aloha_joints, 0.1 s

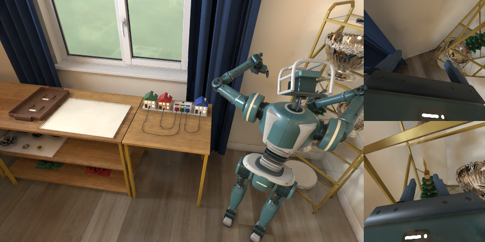R joints 125 15 -139 115 -162 85 -46, 589 -125 334, 99 -15 0, -15 -99 2, 45. L joints 81 67 -45 114 76 -90 34, 498 316 394, 67 -10 -73, -13 -99 2, 110. Torso joints 343. Base. Camera -1133 9 1147, 67 40 -63, 54 -84 4
[1.409, 1.166, -0.777, 1.984, 1.332, -1.574, 0.593, 1.00, 2.183, 0.269, -2.433, 2.002, -2.819, 1.479, -0.798, 0.41, 0.343, 0.000, 0.000, 0.000]

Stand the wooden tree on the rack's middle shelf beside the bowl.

[1.409, 1.166, -0.777, 1.985, 1.332, -1.574, 0.593, 1.00, 2.211, 0.256, -2.399, 2.177, -2.774, 1.639, -0.756, 0.41, 0.343, 0.000, 0.000, 0.000]
